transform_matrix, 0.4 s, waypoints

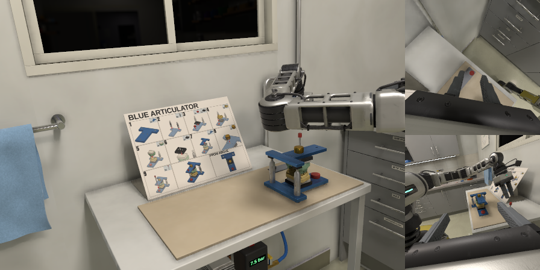R 342 -116 270, 0 99 -15, 100 1 6, 110. L 545 127 172, 26 -36 -90, -82 -57 0, 38. Base. Camera -372 860 474, 90 -34 -28, -38 -92 -8
right matrix: -0.059 0.998 -0.003 0.342 0.146 0.012 0.989 -0.116 0.988 0.058 -0.146 0.270; gripper: 0.110
left matrix: 0.511 -0.821 0.256 0.545 -0.735 -0.572 -0.364 0.127 0.445 -0.002 -0.895 0.172; gripper: 0.038
base: 0.000 0.000 0.000

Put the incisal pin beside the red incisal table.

left matrix: 0.522 -0.810 0.266 0.552 -0.723 -0.586 -0.366 0.115 0.452 -0.001 -0.892 0.123
